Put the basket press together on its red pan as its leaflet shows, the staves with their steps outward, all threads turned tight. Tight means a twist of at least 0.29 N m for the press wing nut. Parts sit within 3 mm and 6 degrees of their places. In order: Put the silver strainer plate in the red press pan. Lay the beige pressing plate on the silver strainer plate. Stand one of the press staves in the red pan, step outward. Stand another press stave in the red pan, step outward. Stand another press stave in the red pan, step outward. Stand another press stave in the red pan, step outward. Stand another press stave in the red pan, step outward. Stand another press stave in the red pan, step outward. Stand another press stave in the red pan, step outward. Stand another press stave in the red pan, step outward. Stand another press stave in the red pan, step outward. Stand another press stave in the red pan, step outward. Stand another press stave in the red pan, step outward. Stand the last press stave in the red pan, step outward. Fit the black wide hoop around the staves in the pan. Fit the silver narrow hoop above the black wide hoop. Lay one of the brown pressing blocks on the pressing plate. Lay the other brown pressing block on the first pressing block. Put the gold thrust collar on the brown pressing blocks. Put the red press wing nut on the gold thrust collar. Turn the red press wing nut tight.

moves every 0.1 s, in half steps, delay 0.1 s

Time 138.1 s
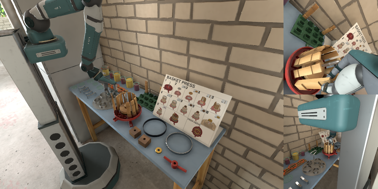C533 R441629449506595470598500521000t515536625i516556625m506544572e441495450

R500500496
hold
hold
R504504496500502500500
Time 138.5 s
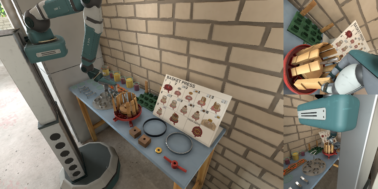C533 R441629449506595469598500521000t515536625i516556625m506544572e441495450

R510506494502504502500t501506498i501496499m500500499
R516510497t501508497i501493498m500500497
R518510499502500502500t501508497
R518510501m500500497
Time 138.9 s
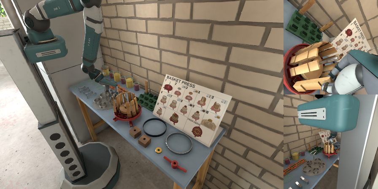C533 R444630448505595470598501519000t515537624i516556625m506544570e441495449

R514506502i501493498m500500497
R510504502m500500497
Rm500500497
hold
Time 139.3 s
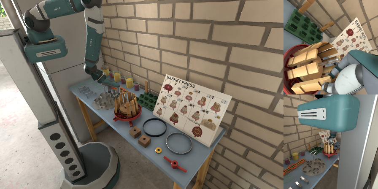C533 R446632448505595470598501519000t515537624i516556626m506544567e441495450

Rm500500497
hold
hold
R500500504498498498500
R500500508498496492500
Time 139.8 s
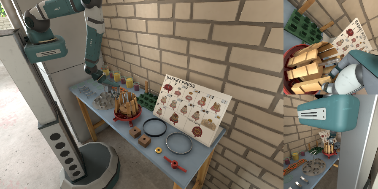C533 R446632448505595470598501519000t515537624i516556626m506544563e441496450

R500500510496494490500
R498502510496494490500
R500502508496496490500
R500502506498498492500
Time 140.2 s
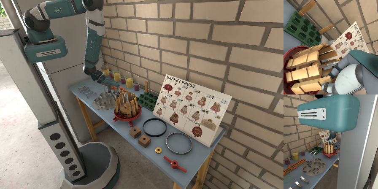C533 R446632450512594468597495523000t515537624i516556626m506544563e442500452

hold
R500500502
hold
hold
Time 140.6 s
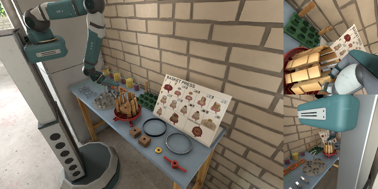C533 R446632451515594468597493524000t515537624i516556626m506544563e442501452

R500502500
R500504500
R502506500
R502508500
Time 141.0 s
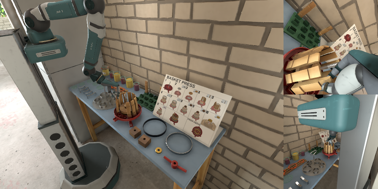C533 R446633451515594468597493524000t515537624i516556626m506544563e442502452

R500510500
R500512500
hold
hold
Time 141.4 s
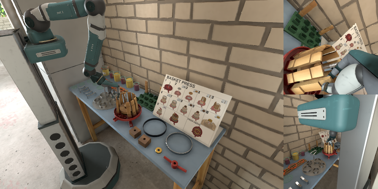C533 R447635451515594468597493524000t515537624i516556626m506544563e443504452

hold
R498504498
R498508496
R498510496
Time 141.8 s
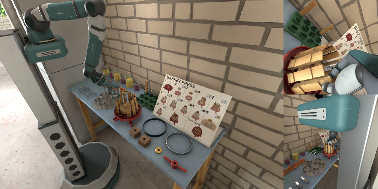C533 R446636450515594468597493524000t515537624i516556626m506544563e443505452

R498510498t500505499i501494498m500501499
R498508498t500502500i500498500m500501500
R500506500t500499500i500501500m500499500
Rt500497500i499503500m500499500
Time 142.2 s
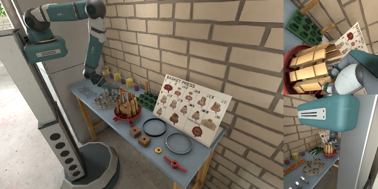C533 R446637450515593468597493523000t515536624i516556626m506545563e443506451

Rt500495499i499505499
Rt500492500i499509500m500501504
Rt500495500i499507500m500499504
Ri500504500m500499508
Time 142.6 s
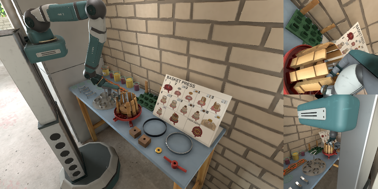C533 R446637450515593468597493523010t515529624i515564626m507544566e443507452

R500496498
R500474498m500500505
R502450504
R517438527508498504500m500500502
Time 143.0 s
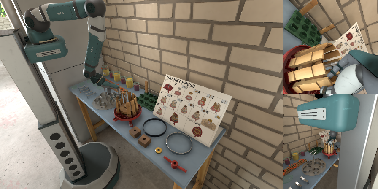C533 R446632450515594468597493524010t515529624i515565625m507543573e442501452

R534442553514496508500
R555460582520494513500
R568478605523496517500
R578484617523498519500
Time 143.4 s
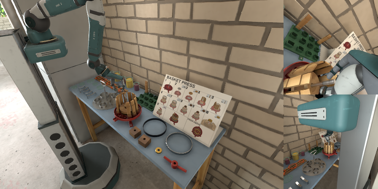C533 R456624465507598480597498526010t515529624i515565625m507543574e439486465

R578480619521500521500
R574478617519504521500
R566480608517506519500
R549484584511506514500
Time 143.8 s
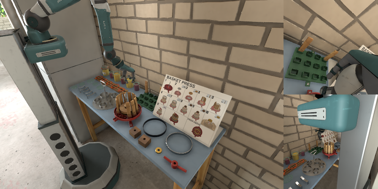C533 R471620488493600494597508524010t515529624i515565625m507543574e435478479

R534490559508504510500
R517494533504502506500
hold
hold
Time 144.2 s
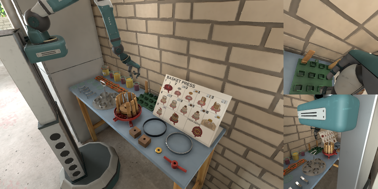C533 R475619496488599497597512523010t515529624i515565625m507543574e434478483

hold
hold
B500500503
B500500510
B500500520
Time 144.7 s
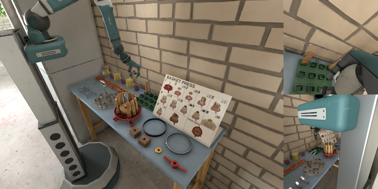C533 R475619498488599497596512524010t515529624i515565625m507543574e434478484

R498500502 B500500529
B500500537
R500500502 B500500544
B500500551
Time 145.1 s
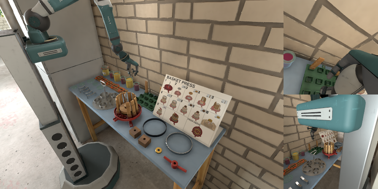C533 R470619510488599496594512533010t515529624i515565625m507543574e431478493

B500500558
B500500564
R498500502 B500500569
B500500574
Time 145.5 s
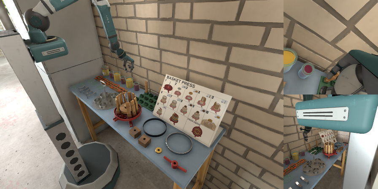C533 R459619532489599494586512549010t515529624i515565625m507543574e423478507

B500500579
B500500583
B500500586
B500500587
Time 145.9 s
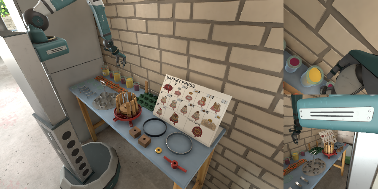C533 R439619556491599492573512568010t515529624i515565625m507543574e410478524

B500500588
B500500588
B500500587
B500500586
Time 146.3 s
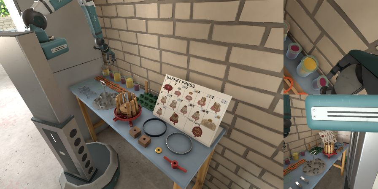C533 R412619576493599490553512584010t515529624i515565625m507543574e392478537

B500500585
B500500582
B500500578
B500500574
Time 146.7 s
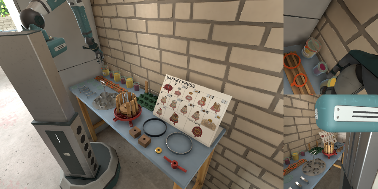C533 R382619588496599488532512594010t515529624i515565625m507543574e372478546

B500500569
B500500563
B500500556
B500500549
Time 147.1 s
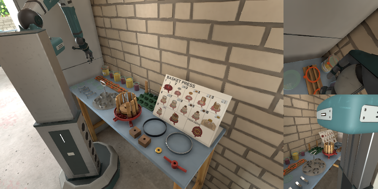C533 R358619592498599488515512598010t515529624i515565625m507543574e355478549

B500500541
B500500534
R502500501 B500500526
B500500518
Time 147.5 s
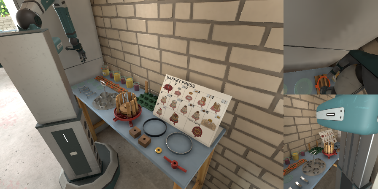C533 R344619593499599488505512599010t515529624i515565625m507543574e346478549

R502500500 B500500509
hold
hold
hold
R500500500 B498500500
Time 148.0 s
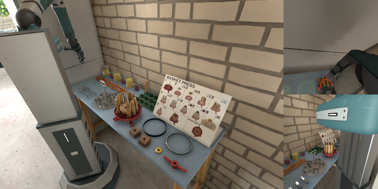C533 R342619592500599488503512599010t515529624i515565625m507543574e345478549

B492500500
B483500500
B473500500
B464500500
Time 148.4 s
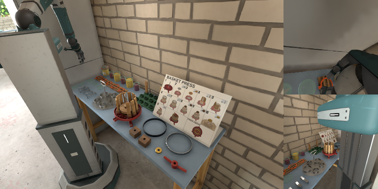C533 R343619589500599487503513599010t515529624i515565625m507543574e346478543

B457500500
B450500500
B443500500
B438500500
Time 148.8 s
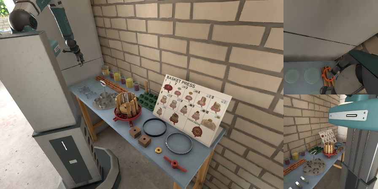C533 R348619571500599488503512599010t515529624i515565625m507543574e351478524

B433500500
B429500500
B426500500
B425500500
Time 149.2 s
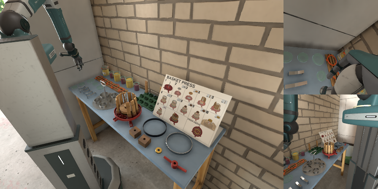C533 R355619544500599488503512599010t515529624i515565625m507543574e359478497

B425500500
B426500500
B428500500
B431500501
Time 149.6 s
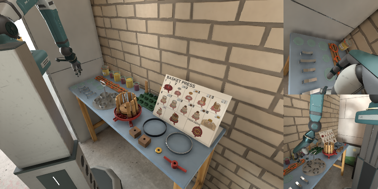C533 R363619514500599488503512599010t515529624i515565625m507543574e366478467

B436500501
B440500500
B447500500
B453500500
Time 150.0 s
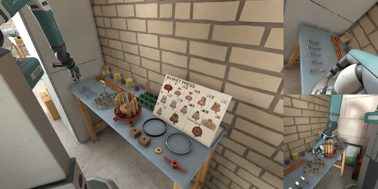C533 R370619489500599488503512599010t515529624i515565625m507543574e373478443

B462500500
B470500500
B478500500
B487500500
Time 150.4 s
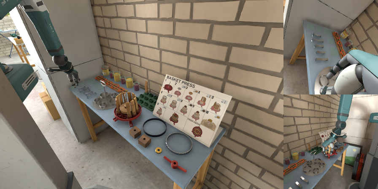C533 R374619474500599488503512599010t515529624i515565625m507543574e376478431

hold
hold
hold
hold
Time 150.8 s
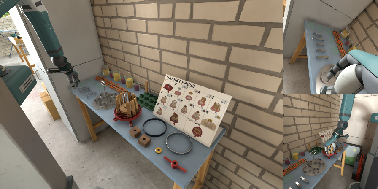C533 R374619473500599488503512599010t515529624i515565625m507543574e377478429

hold
hold
hold
hold
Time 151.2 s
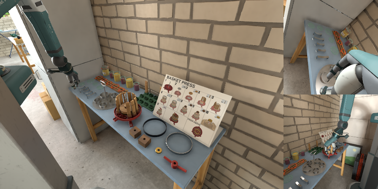C533 R374619472500599488503512599010t515529624i515565625m507543574e377478429

B501500496
B504500487
B507500476
B511500465
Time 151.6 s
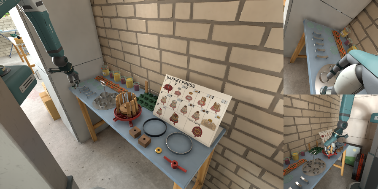C533 R377619473499599488505512599010t515529624i515565625m507543574e379478431

R502502501 B514499454
R502500501 B517499444
R503500501 B519499437
B522499431
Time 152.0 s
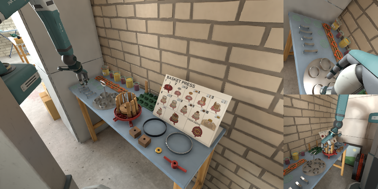C533 R394619478498599488519512597010t515529624i515565625m507543574e392478436

B524498424
B525498419
R502500499 B525498417
B526498418
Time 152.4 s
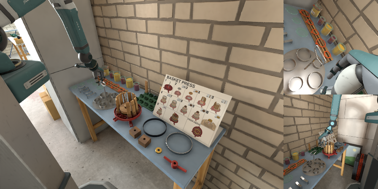C533 R423619481495599489539512591010t515529624i515565625m507543574e412478440

B526498416
B526498418
B524498421
B523498427
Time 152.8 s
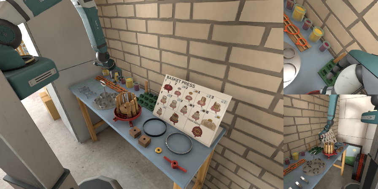C533 R454619477493599490560512579010t515529624i515565625m507543574e434478440

B521498432
B519499440
R500500500 B516499449
B513499459
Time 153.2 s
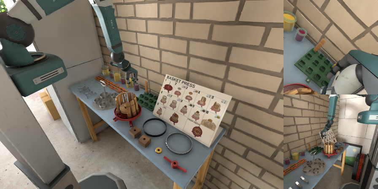C533 R477619469491599492573512567010t515529624i515565625m507543574e449478437

B509499468
R498500499 B506499480
B503499490
R497500501
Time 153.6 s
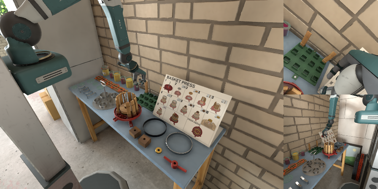C533 R487619463490599492579512560010t515529624i515565625m507543574e455478435

hold
hold
hold
hold
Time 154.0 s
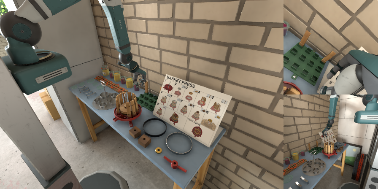C533 R487619464490599492579512560010t515529624i515565625m507543574e455478435

R522510518501498498500 B500500500
R548520537501496494500
R574532559502492492500
R591540572501490489500
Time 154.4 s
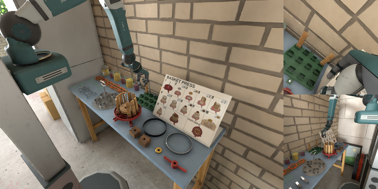C533 R495623470494600493577510563010t515529624i515565625m507543574e457484436

R601544579502490487500
R603544580502490487500
R600542578502490487500
R590540571502490487500t500504500i500495500
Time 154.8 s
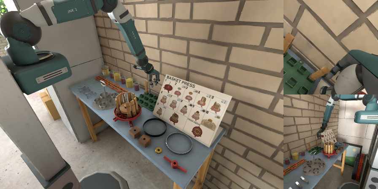C533 R516632486501600492573504568010t515529624i515565625m507543574e461503440

R559548547503494490500
R529556523i500495500
R508556506t500503500i500495500
R502546501t500503500i500495500
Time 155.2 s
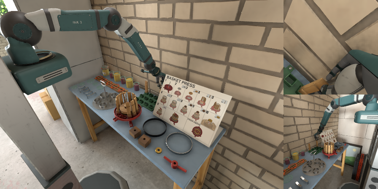C533 R525643493505600493571501570003t515533624i516559626m507543574e461520440

R500528500
Rt500503501i500498500
Rt501500500i500498499
Rm500500499
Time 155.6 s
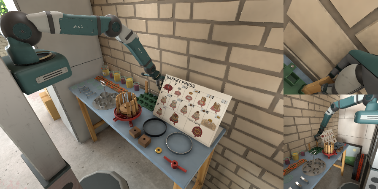C533 R525646493506600494571500570000t515535625i516556626m507543574e461524440

R500496500t500502499i500496499
R500476500m500500498
R497454496
R484438479i500498500
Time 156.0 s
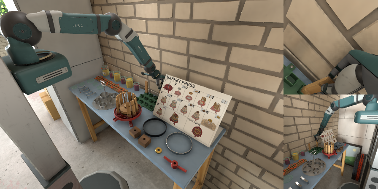C533 R525642493506600494571500570000t515535624i516555625m507543572e461519440

R462436455497500501500
R441452426496502503500
R424472402494502504500
R417486388494504504500
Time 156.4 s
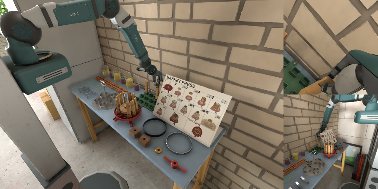C533 R514632479506600492572502569000t515535624i516555626m507543572e461500438

R417488383494504504500
R420488382495504502500
R421488380493506501500
R421486380495508502500
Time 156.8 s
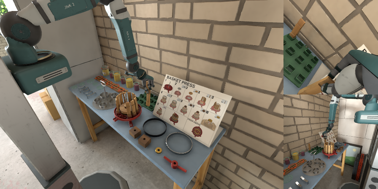C533 R497629456505599488574504567000t515535624i516555626m507543572e462488431

R417486383495508502500
R409488390496510504500
R398492405497510505500
R384496436503508504500
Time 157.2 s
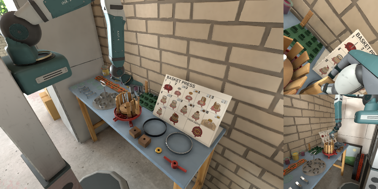C533 R478626434502599486578507562000t515535624i516555626m507543572e464484425

R373504468510506503500
R378512507516500504500
R394516534518496504500
R421514541516492504500
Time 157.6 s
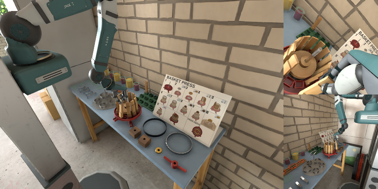C533 R454627434500600496579502562000t515535624i516555626m507543572e461493435

R447510534513494502500
R474506521
hold
R498500504
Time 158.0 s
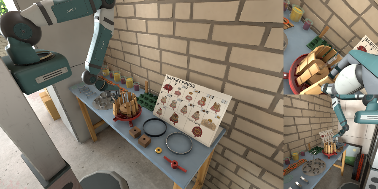C533 R447629439500600501577500564000t515535624i516555626m507543572e457497442

R499500502500500500500
hold
hold
R504502502501498498500t501506499i501494498m500500499
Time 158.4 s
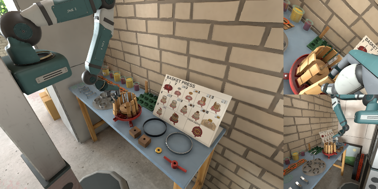C533 R447629439500600501577499564000t515535624i516555626m507543572e457497442

R506504505503496495500t501508498i501492497m500500497
R510506507504496491500
R512508508504496491500t501508497i502492497m500500497
R513510511504496493500m500500497
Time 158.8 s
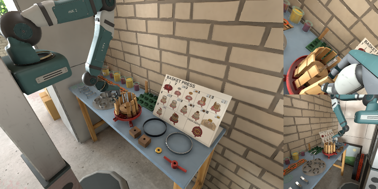C533 R449630440505600503575494566000t515536624i516554625m507543569e457500443

R512508512t501508498m500500497
R509506509501498498500m500500497
R504504504
Rm500501498
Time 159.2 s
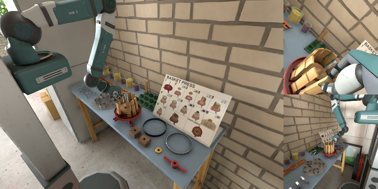C533 R451632442507600504574492567000t515536624i517554625m507543565e457502443

hold
hold
R504500497501504503500i500492497m500501499
R508502493502510505500
R509502491502510505500
